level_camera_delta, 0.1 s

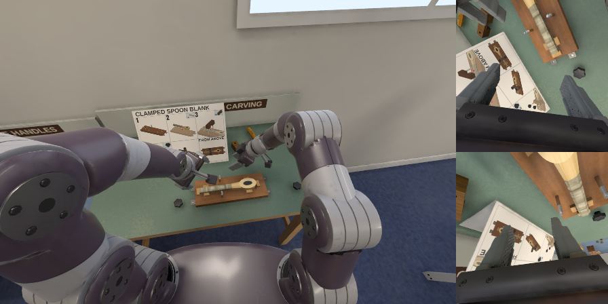R 28 642 483, -55 82 17, -28 2 -96, 58. L -108 529 350, 12 88 46, -54 45 -72, 94. Base. Head 0 50. Camera 768, 0 77 64, 100 0 0

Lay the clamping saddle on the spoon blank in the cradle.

R515499540501527499500 L481510505513519513500 E499500
